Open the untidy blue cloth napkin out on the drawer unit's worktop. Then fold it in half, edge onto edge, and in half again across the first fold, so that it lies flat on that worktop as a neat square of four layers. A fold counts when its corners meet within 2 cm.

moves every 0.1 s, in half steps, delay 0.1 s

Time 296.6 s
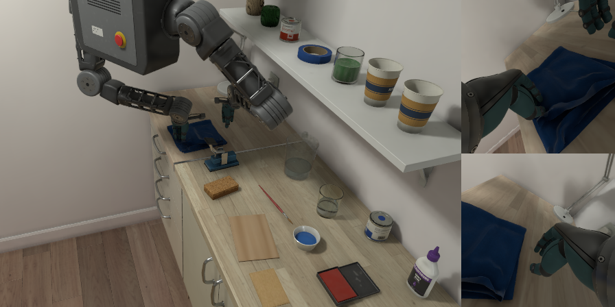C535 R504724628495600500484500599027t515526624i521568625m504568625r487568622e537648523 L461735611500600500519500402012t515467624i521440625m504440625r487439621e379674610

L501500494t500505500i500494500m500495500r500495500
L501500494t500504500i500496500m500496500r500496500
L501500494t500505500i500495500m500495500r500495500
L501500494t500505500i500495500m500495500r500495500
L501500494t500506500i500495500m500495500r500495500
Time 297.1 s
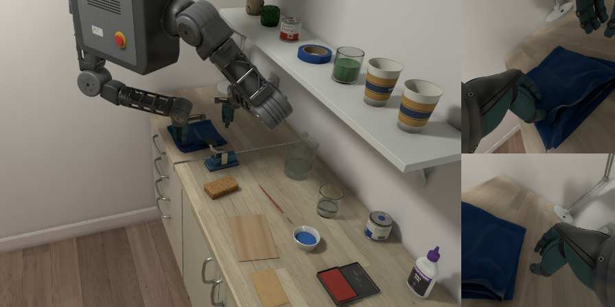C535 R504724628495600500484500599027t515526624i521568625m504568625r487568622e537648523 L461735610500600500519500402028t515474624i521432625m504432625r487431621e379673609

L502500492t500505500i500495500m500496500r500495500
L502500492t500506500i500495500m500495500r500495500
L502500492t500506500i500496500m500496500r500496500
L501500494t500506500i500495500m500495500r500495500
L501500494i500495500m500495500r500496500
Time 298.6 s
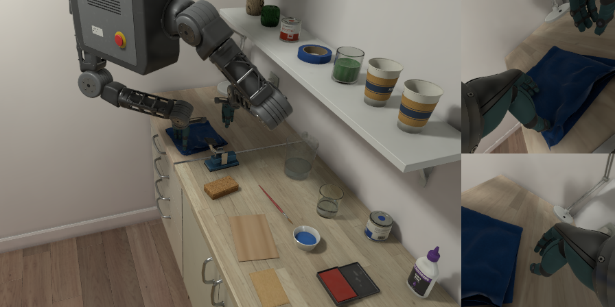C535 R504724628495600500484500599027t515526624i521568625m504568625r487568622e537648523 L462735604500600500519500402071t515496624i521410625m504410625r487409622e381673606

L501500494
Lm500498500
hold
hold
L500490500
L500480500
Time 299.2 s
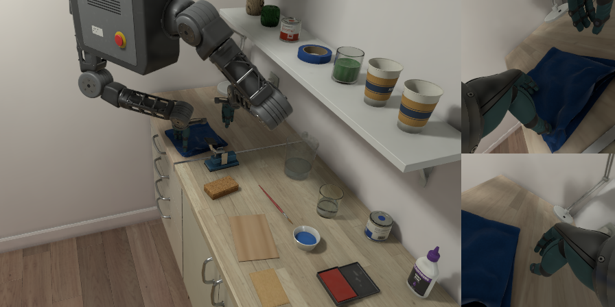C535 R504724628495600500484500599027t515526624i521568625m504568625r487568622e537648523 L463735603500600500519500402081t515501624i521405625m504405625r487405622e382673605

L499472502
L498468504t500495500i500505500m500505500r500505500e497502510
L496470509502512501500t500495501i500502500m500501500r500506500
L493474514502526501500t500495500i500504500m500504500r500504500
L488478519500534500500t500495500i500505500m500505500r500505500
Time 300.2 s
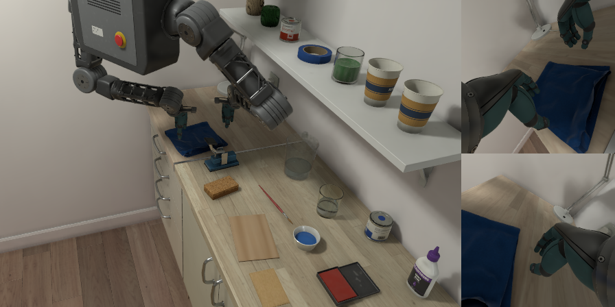C535 R504724628495600500484500599027t515526624i521568625m504568625r487568622e537648523 L460723608500600500491500400062t515491624i521414626m504413625r487415622e373674617

Lt500499500i500501500m500501500
Lt500494500i500503500m500502500
Lt500499500i500501500m500501500r500501500
R497500496 L504500496504506497500t500501500i500500499
R496500491497500501500 L510500489509512496500t500497500i500503500m500502500r500502500
R494502481495500502500 L516502481514516494500t500499500i500502500m500504500r500502500
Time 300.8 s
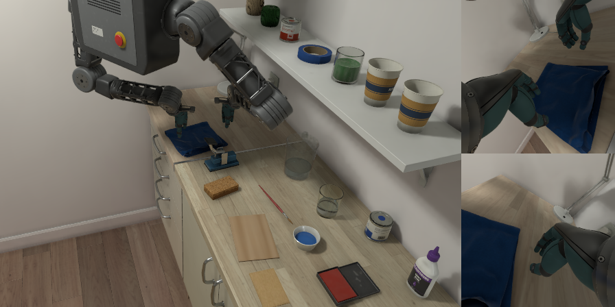C535 R504724628495600500484500599027t515526624i521568625m504568625r487568622e537648523 L460723608501600501487501401054t515486625i521419625m504417625r487418622e373674618

R491504473492498503500 L522502478518520491500t500496500m500501500r500504500
R488504470492498503500 L523502476521524490500t500498500i500503500m500504500r500503500
R486502470492500503500 L523502476521526490500t500497500i500502500m500501500r500504500e518500513
R486502470492500503500 L522504475521526490500i500504500m500505500
R490502470492500503500 L523504476521524488500t500496500i500502500m500501500r500504500
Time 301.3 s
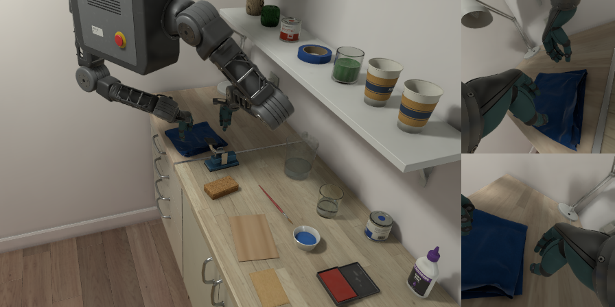C535 R501725621493600493484505598027t515526624i521568625m504568625r487568622e537646520 L466724603509598516469518406046t515483625i521422625m504422625r487423622e376674619

R489502468492498503500 L522504475521524490500t500497500i500504500m500505500
R488504467492498503500 L523502476521524490500t500496500i500502500m500501500r500503500
R488504470493500501500 L522502478521526490500i500504500m500505500r500502500
R488502471492500503500 L522504478521526490500t500496500i500502500m500501500r500503500
R488502471492500503500 L521504477521524490500i500504500m500505500
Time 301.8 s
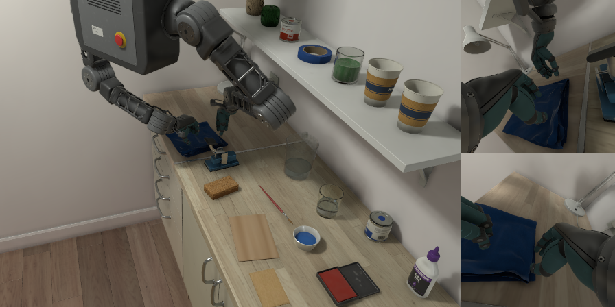C535 R498726613491599487483512598027t515526624i521568625m504568625r487568622e538644517 L472724597523592531453538421038t515479625i521427625m504426625r487427622e380674621

R489502472492500503500 L522504478519524489500t500496500i500502500m500501500r500503500
R491502478 L518502482515520492500t500498500i500503500m500504500
R494502486497498501500 L513502487512514495500t500496499m500501500
L506500492506508496500t500499500i501500500
Lt500501500i500501500m500501500
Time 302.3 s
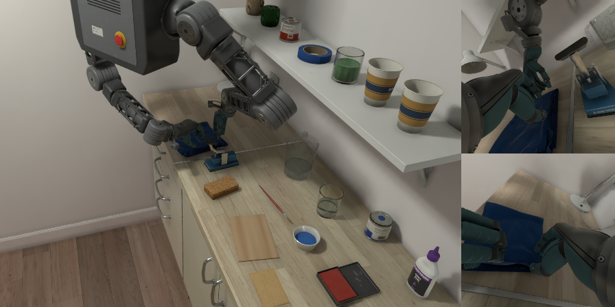C535 R495726607490598481482517597027t515526624i521568625m504568625r487568622e538643514 L477725593536585539443553438029t515474624i521431625m504430625r487431622e384674622

hold
R500500500
L502502501
R498506499 L502508501
R496512498 L504514502e510500503
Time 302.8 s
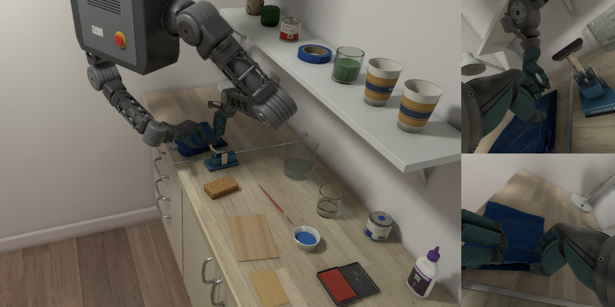C535 R495726606490598481482517597027t515526624i521568625m504568625r487568622e538643514 L478725593538584539442554439029t515475624i521432625m504431625r487431622e384674622

R496518496 L504518502
R498520495 L504520502
R498520495 L504522502
R496520496 L504522502
R495518497 L503520504
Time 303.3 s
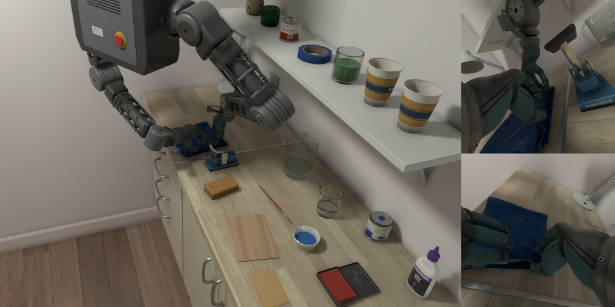C535 R494731605490598481482517597027t515526624i521568625m504568625r487568622e537644514 L479730593538584539442554439029t515475624i521432625m504431625r487431622e386674621

R496516498 L502516501
R503510499 L502510501
R508504502
R509500504
R508498506 Lt500501500
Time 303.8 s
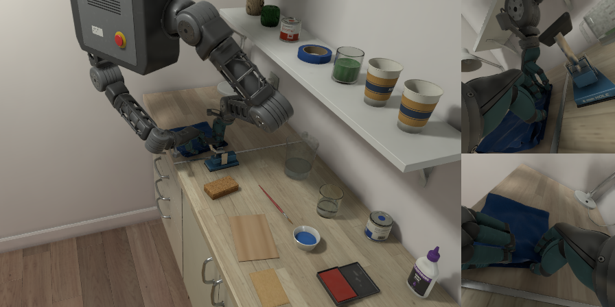C535 R494734605490598481482517597027t515526624i521568625m504568625r487568622e536645515 L479733593538584539442554439028t515474624i521432625m504431625r487431622e387674620

R508498506
R510500507
R511500505
R509498504 Lt499502500
R505490503
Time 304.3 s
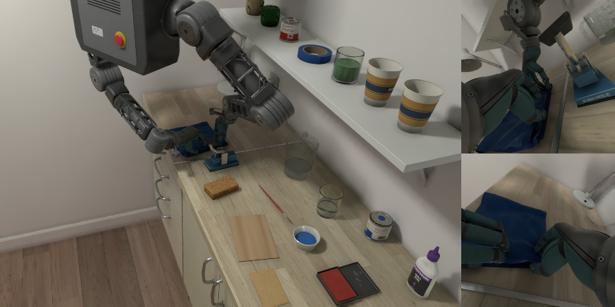C535 R497733607489598481482517597027t515526624i521568625m504568625r487568622e536645516 L479733593538584539442554439028t515474624i521432625m504431625r487431622e387674620

R501482503 Lt499502501
R501474503 L500500500
R503470508
R507474517
R509478527 Lt500503500
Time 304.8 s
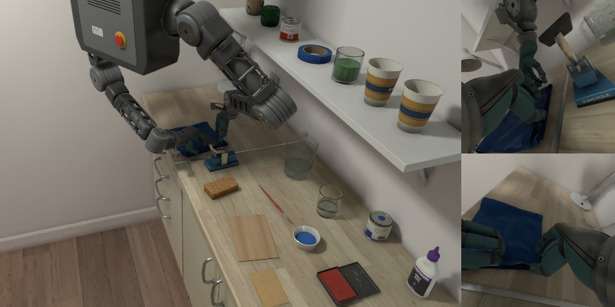C535 R498728608490598481482517597027t515526624i521568625m504568625r487568622e538643515 L479733593538584539442554439028t515474625i521432625m504431625r487431622e387674620

R512482530
R511484532
R511488528
R509492522
R505496512
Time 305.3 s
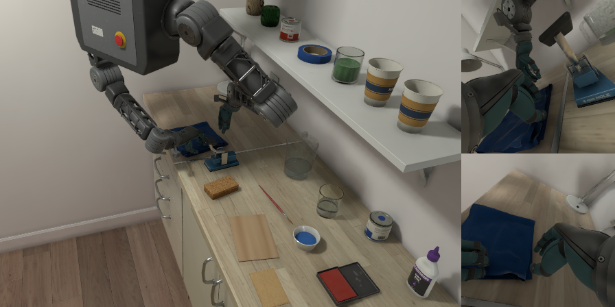C535 R501724616490598481482517597027t515526624i521568625m504568625r487568622e539644520 L479733593538584539442554439028t515475624i521432625m504431625r487431622e387674620

R500498504
hold
hold
R498504490501502498500
R496506478504504497500
R493510465506504496500
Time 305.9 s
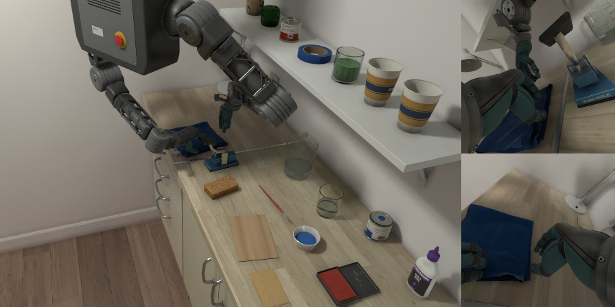C535 R501724615490598482483517597027t515526624i521568625m504568625r487568622e539644520 L479733593538584539442554439028t515475624i521432625m504431625r487431622e387674620

R493512461507504495500t500499500i500501500m500501500r500501500
R491514460507506495500
R491514460507506495500 Lt500503501
R494518468504504496500
R496522480504502497500
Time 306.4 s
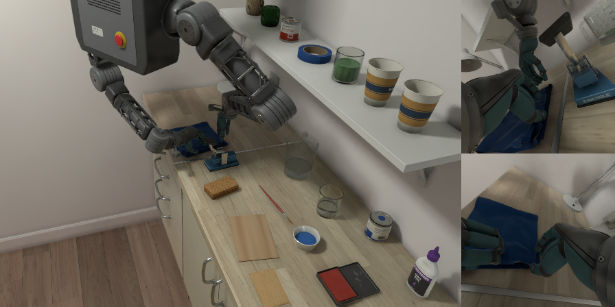C535 R499727606494599488488511599029t515525624i521569625m504569625r487569622e537642511 L479733593538584539442554439028t515475624i521432625m504431625r487431622e387674620

R499526493e496504500
R499526497
R500524500
R500520500
R500512500 Lt500503500
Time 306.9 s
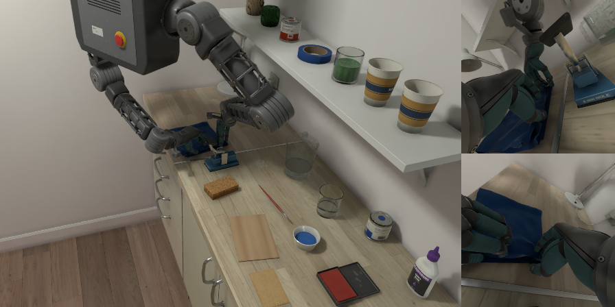C535 R498733604494599489488510599029t515525624i521569625m504569625r487569622e535643510 L479733593538584539442554439028t515475625i521432625m504431625r487431622e387674620

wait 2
Lt499504500
Rm500499500r500496500
R499500502t500504499i500498499m500498499r500494500
R500500504t500504500i500495500m500495500r500496500
R499500506i500496500
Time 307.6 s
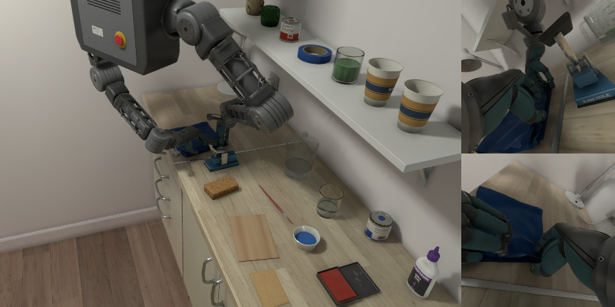C535 R498734604494599489488510599027t515526624i521568625m504568625r487566622e535644510 L479733593538584539442554439029t515475624i521432625m504431625r487431622e387674620

R499500506t500502501i500497501m500496501r500498500
R499500506t500503500i500496500m500497500 Lt500503501
R499500506t500504500i500495500m500495500r500495500
Rt500505500
R498500504i500495500m500495500r500495500
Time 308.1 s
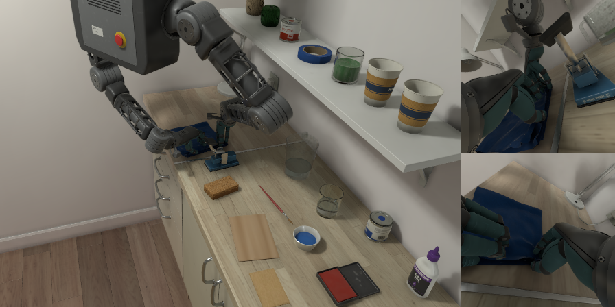C535 R498734606494599489488510599016t515531624i521562625m504561626r487562622e535645511 L479733593538584539442554439029t515475624i521432625m504431625r487431622e387674620

R499500506t500504500
R499500506t500502499i500499499r500494500
R499500506t500506498i500497499m500497499r500494500
R498500504t501510497i500495498m500496498 Lt500503500
R498500504t501510497i500494498
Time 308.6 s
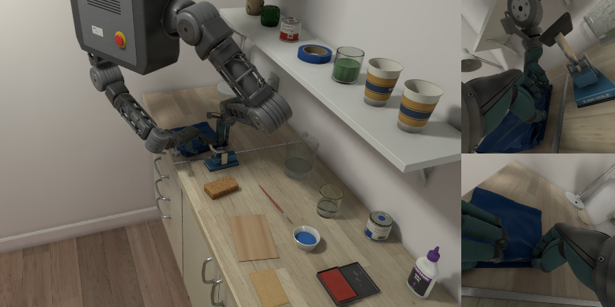C535 R498734607494599489488510599005t515536624i521557625m504556625r487554622e534645512 L479733593538584539442554439029t515475624i521432625m504431625r487431622e387674620

Ri500496499
hold
hold
Rr500499500
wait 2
R502492501
R501486503 Lt500502501
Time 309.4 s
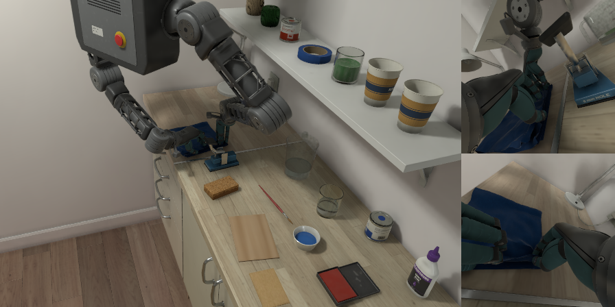C535 R498734608494599489488510599000t516541622i521555625m504554624r487551622e534646512 L479733593538584539442554439029t515475624i521432625m504431625r487431622e387674620

R503480504
R503480504
R506484505
R510490507
R513496509
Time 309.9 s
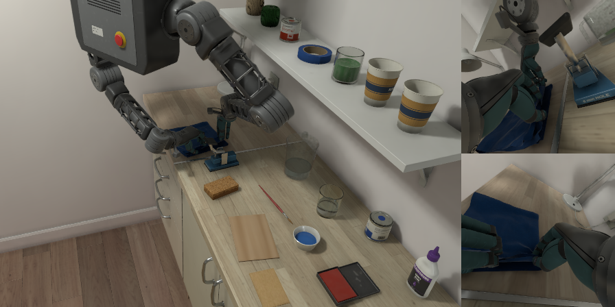C535 R499730609494599489488510599000t516541622i521555625m504554624r487551622e536644512 L479733593538584539442554439028t515475625i521432625m504431625r487431622e387674620

R515500510
R512506508
R511510505
R508514502 Lt500503500
R504514500
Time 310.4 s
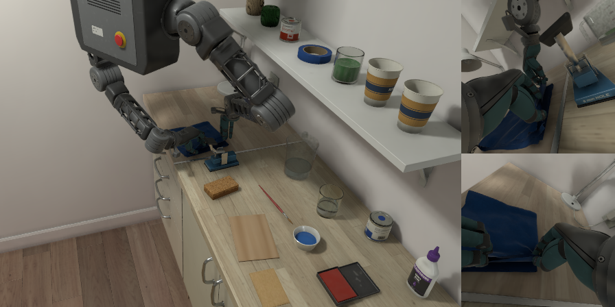C535 R502731610494599489488510599000t516541622i521555625m504554624r487551622e537644514 L479733593538584539442554439028t515475625i521432625m504431625r487431622e387674620

hold
hold
R500500500
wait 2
R501502498
R499506497
R498508495
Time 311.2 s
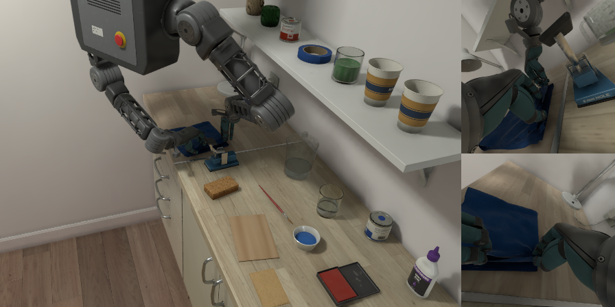C535 R503733610494599489488510599000t516541622i521555625m504554624r487551622e536644514 L479733593538584539442554439029t515475624i521432625m504431625r487431622e387674620

R497506496
R499502497496502498500
R499500497495502497500
R499498497493502496500t500503499i499497499m500500501r500502500
R500498496492502494500t500497501i500502500m500504501r500506500
